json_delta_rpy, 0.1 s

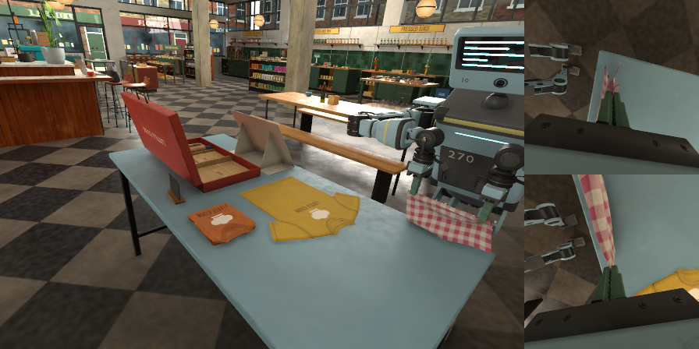R 420 -91 127, 0 0 -100, 100 0 0, 2. L 424 130 128, 0 0 -100, 100 1 0, 2. Base. Camera 1462 234 588, -59 -69 -41, -77 64 4

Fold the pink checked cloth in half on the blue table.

{"right": {"position": {"x": 3.6, "y": -0.2, "z": -6.3}, "rotation": {"roll": 0.0, "pitch": -0.1, "yaw": 0.2}, "grip": 0.00}, "left": {"position": {"x": 3.8, "y": 0.0, "z": -6.4}, "grip": 0.01}}
